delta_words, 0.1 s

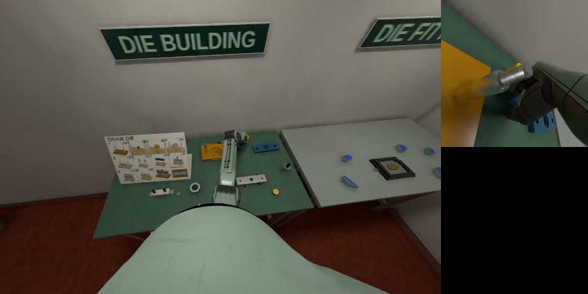R 147 827 648, 31 95 -8, 27 -1 96, 13, tips 18 34 149, 20 80 150, 8 53 90, -13 48 79. Base. Head -6 52. Camera 846, 0 79 62, 100 0 0

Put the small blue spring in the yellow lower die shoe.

R down 4 near 1 tipaway 0 close 7t501505500i500495500m500500500r500500500
